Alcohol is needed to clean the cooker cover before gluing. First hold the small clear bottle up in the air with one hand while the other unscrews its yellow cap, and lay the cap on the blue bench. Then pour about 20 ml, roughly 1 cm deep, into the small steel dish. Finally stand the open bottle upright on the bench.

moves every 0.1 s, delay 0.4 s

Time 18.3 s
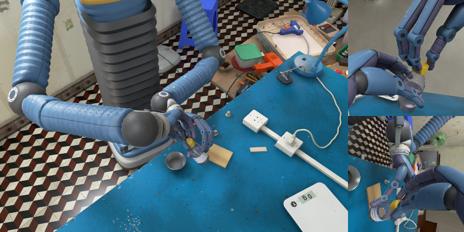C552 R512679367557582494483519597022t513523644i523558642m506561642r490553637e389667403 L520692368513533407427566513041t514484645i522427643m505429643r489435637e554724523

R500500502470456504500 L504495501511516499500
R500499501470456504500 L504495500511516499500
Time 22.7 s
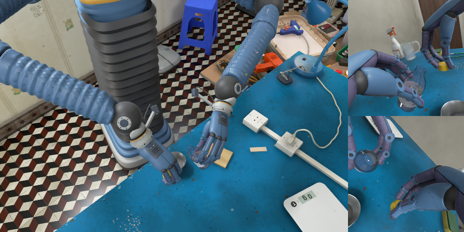C552 R497705352507600499574494433022t515522645i523557642m506561643r490553637e367607400 L523702369457576452484547587041t514484645i524427643m506429643r490434637e596670527

R499515501 L501502502496497499500
R500509501 L500501502
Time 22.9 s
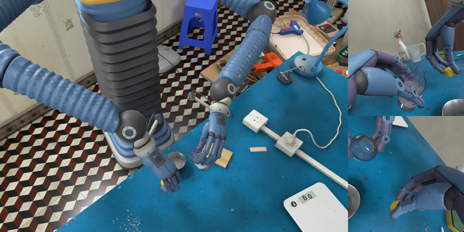C552 R496712350501600500574499432022t515522644i523557642m506560642r490553637e370610400 L524705370461572443479554582041t515484645i524427643m506429643r490434637e593684530

R500506502
R500503502
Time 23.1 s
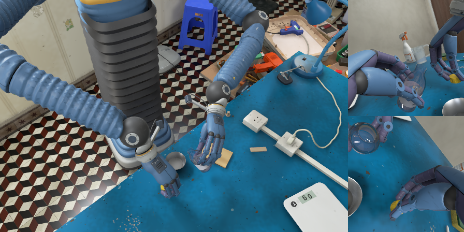C552 R496718349500600500574500432022t515522644i523557642m506561642r490553637e371613399 L524707370464569438476558578041t515484645i524427643m506429643r490434637e590692533

Rt503525499 L500498501
Rt503529499i498486495m500488495
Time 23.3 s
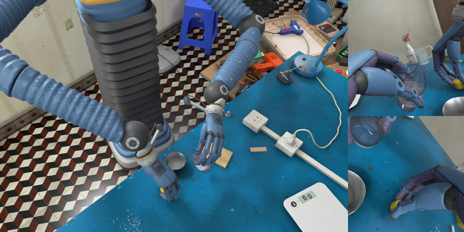C552 R496721349500600500574500433022t515522644i523557642m506561642r490553637e372614399 L524708370465568435475560576041t515484645i524427643m506429643r490434637e589694533

Rt503533497i497484493m500487494
Rt503535497i497483493m500486494
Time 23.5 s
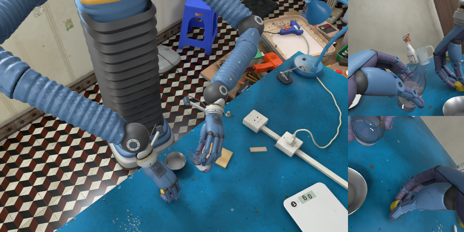C552 R496722349501600500574500432022t515522644i523557642m506560642r490553637e372615399 L524708370465568435475560576041t515484645i524427643m506429643r490434637e589694533

Rt503535496
L499498500
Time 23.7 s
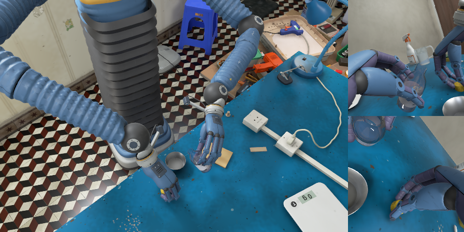C552 R496722349501600500574499432022t515522645i523557642m506560642r490553637e372615399 L524708370465568435475560576041t515484645i524427643m506429643r490434637e589694533

L498498500
hold
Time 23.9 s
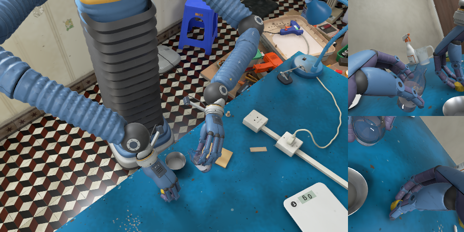C552 R496722349501600500574499432021t515523645i523557642m506561642r490553637e372615399 L524708370465568435475560576041t515484645i524427643m506429643r490434637e589694533

Lt503478499i498519494r499501500
hold
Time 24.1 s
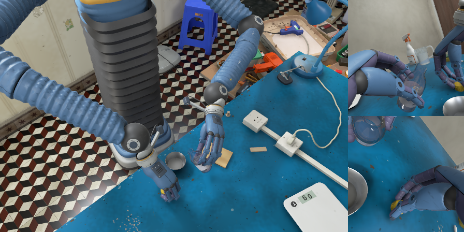C552 R496722349501600500574499432021t515523645i524557642m506561642r490553637e372615399 L524708370465568435475560576041t515484645i524427643m506429643r490434637e589694533

Rt502531497i497485494m499487494
Rt501514500i498493498m500494498 L500498502500500497500t503478500r500499501
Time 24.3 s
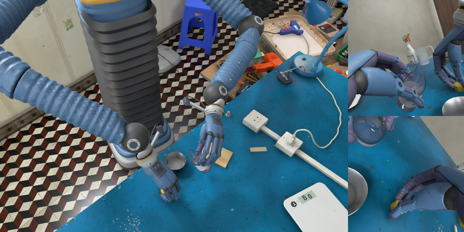C552 R496722349501600500574499432021t515523645i524556642m506561642r490553637e372615399 L523708370465568435475560576041t515484645i524427643m506429643r490434637e588695533

Rt501500500i500501500m501500500 L500498504499499493500
R499500501t500499500m501501500r500501500 L499499504498499490500i498518495m499507498r501501499
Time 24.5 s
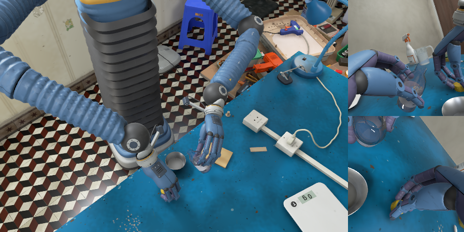C552 R496722349501600500574499432021t515523645i524556642m506561642r490553637e372615399 L523708370465568435475560576041t515485645i524427643m506429643r489435637e588695533

L498501503497500489500
Rt500501500i500500499m500501500r500502500 L497501502496500488500
